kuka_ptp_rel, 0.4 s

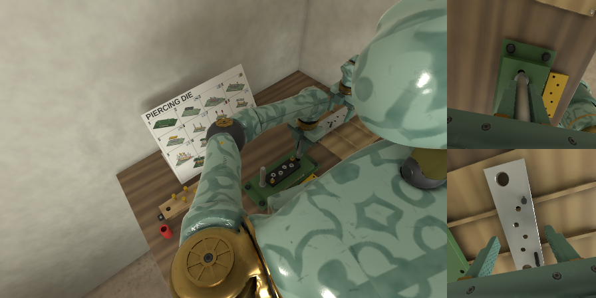R joints 85 49 -110 73 -108 73 -99, 514 -383 53, 0 0 -100, -98 -21 0, 72. L joints 79 -14 -98 67 107 -97 37, 399 -138 99, 0 0 -100, -97 -26 0, 18. Torso joints 390. Base. Camera -12 215 779, 60 -12 -79, -33 -94 -12

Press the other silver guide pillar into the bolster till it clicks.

L: PTP_REL {A1 -0.02, A2 0.31, A3 0.00, A4 0.34, A5 -0.07, A6 0.02, A7 0.02}
L: GRIP(0.4)
